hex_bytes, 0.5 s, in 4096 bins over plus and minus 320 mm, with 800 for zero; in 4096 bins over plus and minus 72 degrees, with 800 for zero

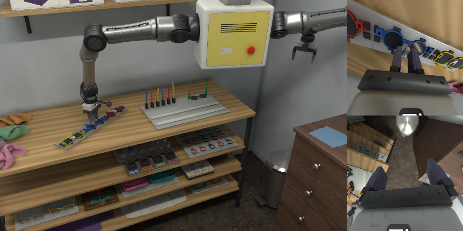R 745 653 1749, 0 100 0, 89 0 -45, 94. L -433 904 1495, 0 100 0, -34 0 -94, 18. Base. Camera 959, 0 51 86, 100 0 0

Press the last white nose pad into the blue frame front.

8008008008008008000008008028227FB80F800DB4800800800
